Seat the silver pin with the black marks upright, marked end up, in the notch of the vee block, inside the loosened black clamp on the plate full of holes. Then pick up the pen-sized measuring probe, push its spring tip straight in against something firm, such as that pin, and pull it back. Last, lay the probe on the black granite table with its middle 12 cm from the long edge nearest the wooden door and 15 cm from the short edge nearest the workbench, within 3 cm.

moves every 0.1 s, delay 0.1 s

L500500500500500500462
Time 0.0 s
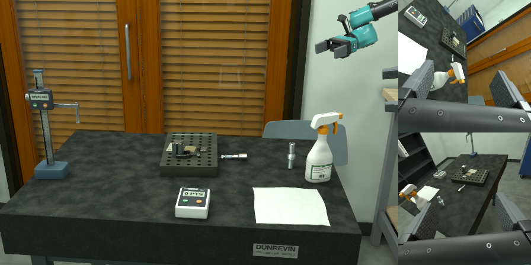C522 R622586669412520456456501590094 L625584537407518532513436575094

L498500503499499500500
L496501508498498499500
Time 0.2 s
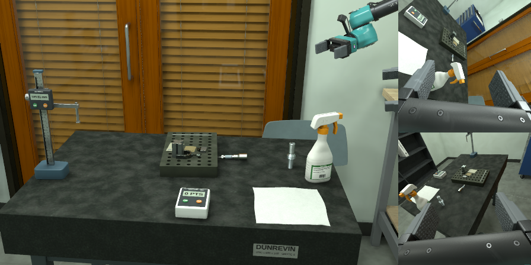C522 R622585669412520456456501590094 L625584537407518532513436575086

L491502518497496498500
L486504529495493497500
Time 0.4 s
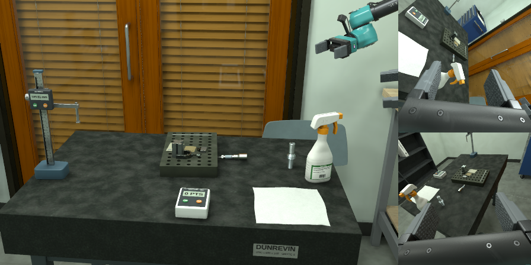C522 R622585669412520456456501590094 L624584540406519529511437577068

L483506538493491496500
L480506543492490495500
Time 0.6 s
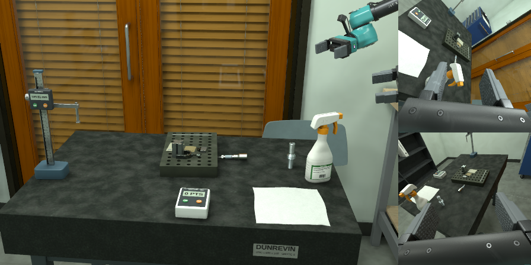C522 R622585669412520456456501590094 L621585547405523523505440580056

L479507545492489494500
L479509544491489494500
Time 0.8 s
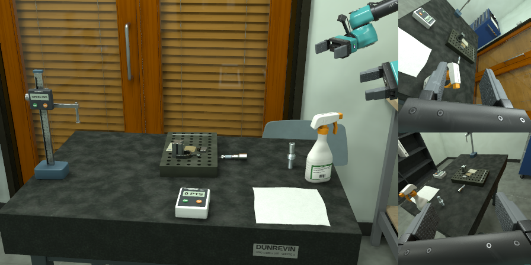C522 R622585669412520456456501590094 L616586556405528513496445583056

L479513542491489495500
L478517543491488495500
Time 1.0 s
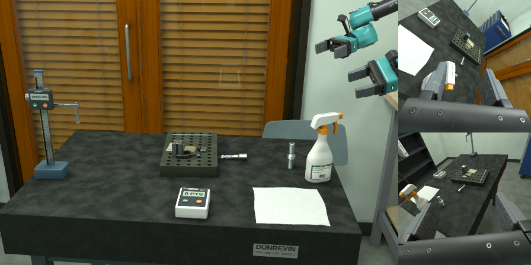C522 R622585669412520456456501590094 L612588566406533503486451586056

L478521540490488494500
L478525538490488494500
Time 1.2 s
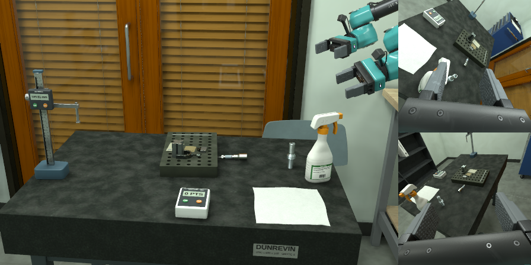C522 R622585669412520456456501590094 L607592575407536492476458588056

L480530532490487494500
L481536530490487494500
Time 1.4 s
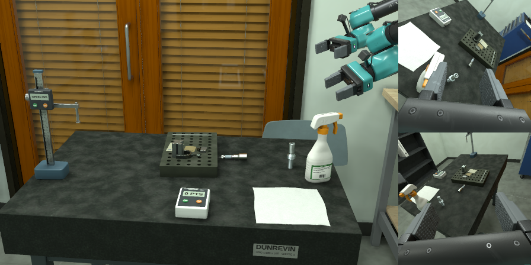C522 R622585669412520456456501590094 L602598583410540480466466588056

L483540523491488494500
L484545518491488494500
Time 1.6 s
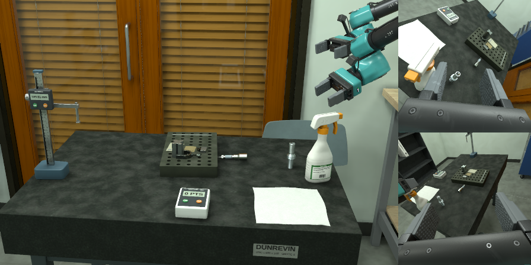C522 R622585669412520456456501590094 L598606589415542469456475586056

L485546513491489495500
L486547512491489495500
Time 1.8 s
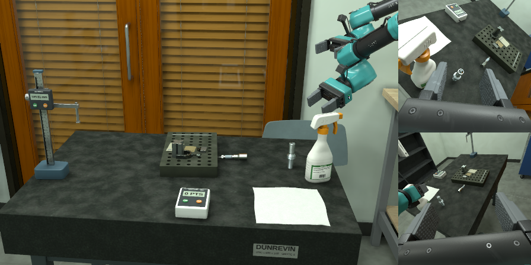C522 R622585669412520456456501590094 L595617592420544458447483583056

L487544510492490495500
L488543510492490495500
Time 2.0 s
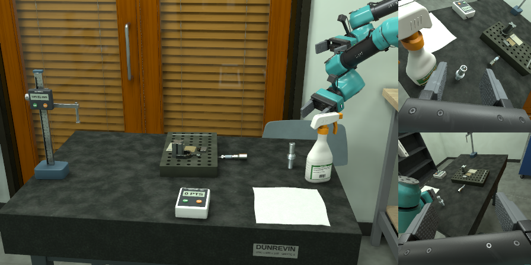C522 R622585669412520456456501590094 L592626595426543449440491579056

L491533508494492497500
L494521505496495498500
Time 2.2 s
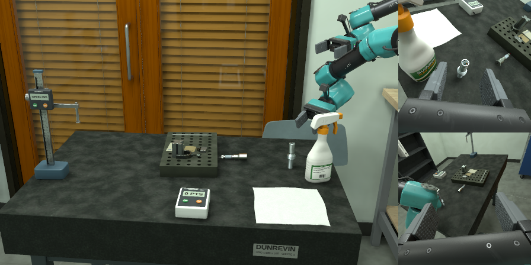C522 R622586669412520456456501590094 L589635597431543441434497575056

L497510502498498499500
hold
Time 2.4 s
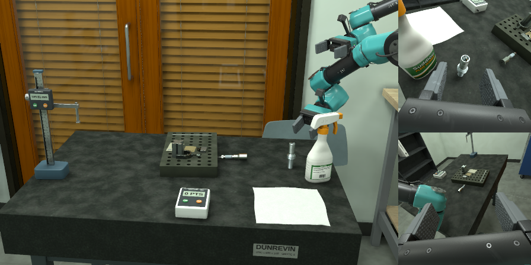C522 R622586669412520456456501590094 L588639598434542438432500573056

hold
L500500500500500500490
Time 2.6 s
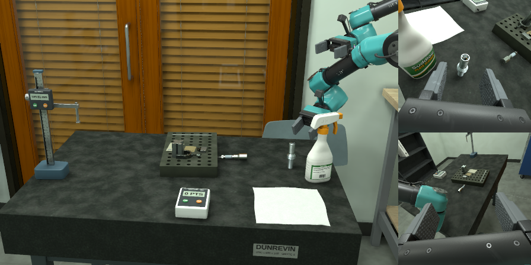C522 R622585669412520456456501590094 L588639598434542438431500573056

L497503498
L494508495
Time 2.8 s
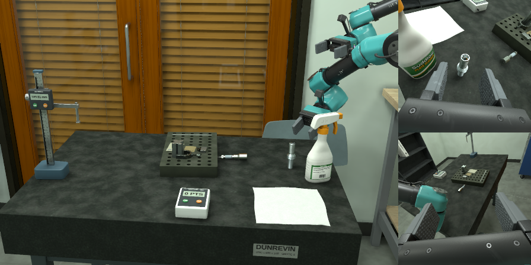C522 R622585669412520456456501590094 L588640598434542438431500573049

L488515490
L483520485
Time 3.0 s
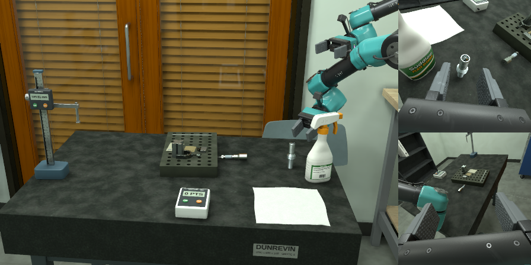C522 R622585669412520456456501590094 L586642597434542438431500573046

L481519483
L483514485
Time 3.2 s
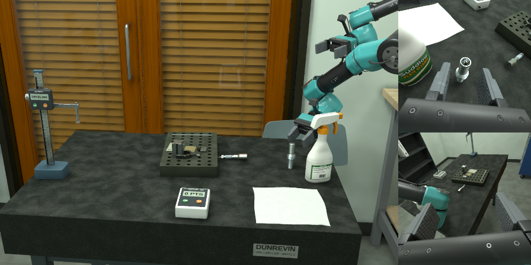C522 R622585669412520456456501590094 L582646593434542438431500573046

L487509488
L491505491
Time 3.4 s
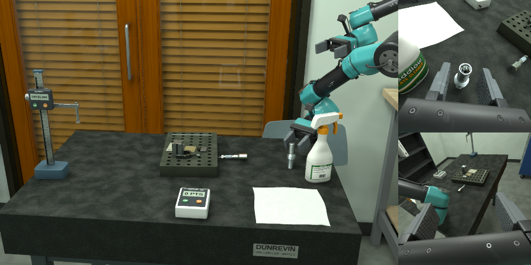C522 R622585669412520456456501590094 L578649590434542438431500573046

L496502496
hold
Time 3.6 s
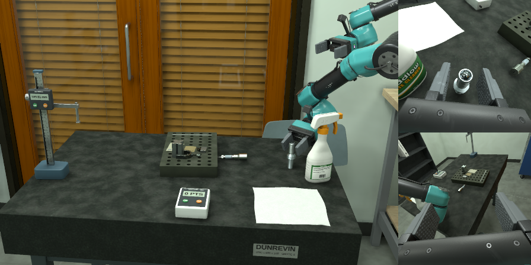C522 R622585669412520456456501590094 L577650588434542438431500573046

L500500500
hold
L500500500500500500460
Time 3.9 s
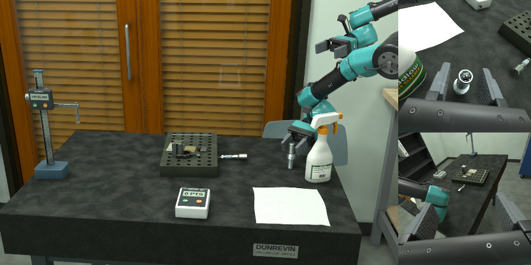C522 R622585669412520456456501590094 L577650588434542438431500573046

L500500500500500500460
L500500500500500500460
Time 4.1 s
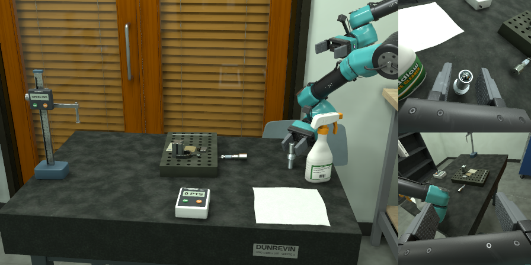C522 R622585669412520456456501590094 L577650588434542438431500573037

L500500500500500500467
hold
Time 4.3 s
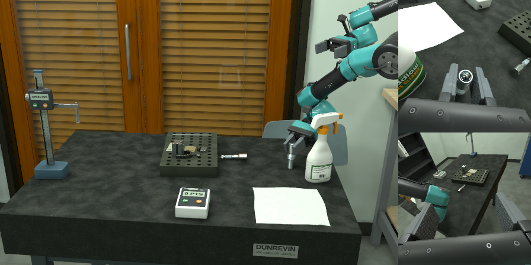C522 R622585669412520456456501590094 L577650588434542438431500573020

hold
L500499500
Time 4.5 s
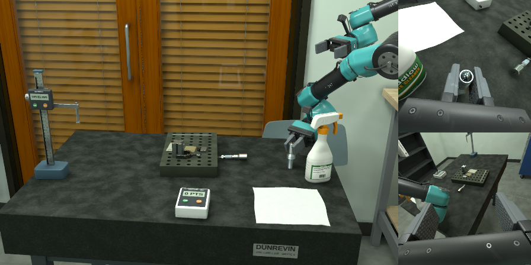C522 R622585669412520456456501590094 L577650588434542438431500573019

L500493500
L500485500
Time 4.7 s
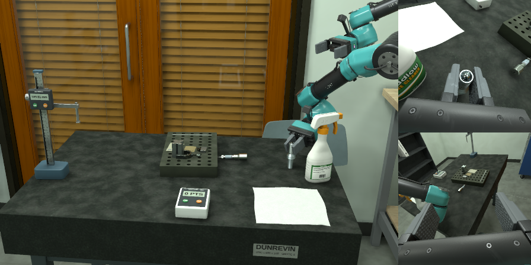C522 R622585669412520456456501590094 L577650588434542438431500573019

L498471500500501500500
L493461501500503500500
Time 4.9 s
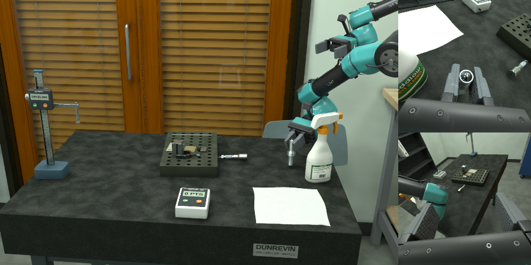C522 R622586669412520456456501590094 L577646588434542438432500573019

L477464501501508500500
L461476501500514500500
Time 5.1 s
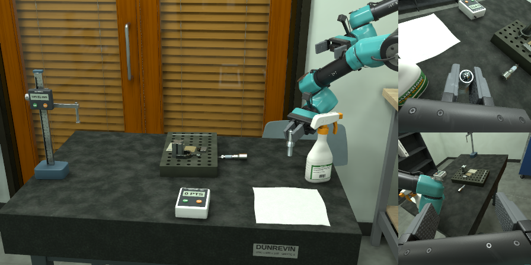C522 R622585669412520456456501590094 L574637588432542440434500575019

L452488501500517500500
L450497502500519500500
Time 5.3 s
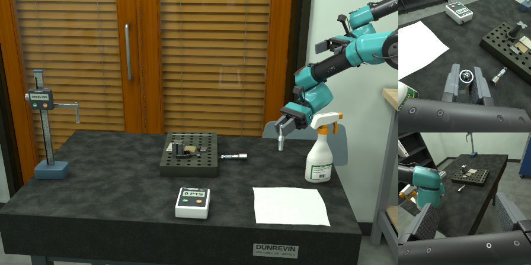C522 R622585669412520456456501590094 L565632588426542448443500582019

L448502501500520500500
L448501502500520500500
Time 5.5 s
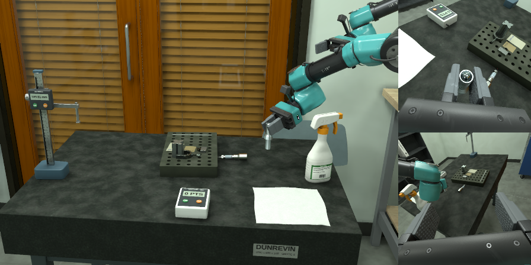C522 R622585669412520456456501590094 L553632589419542459455500589019

L450501502501519500500
L450502502501520501500
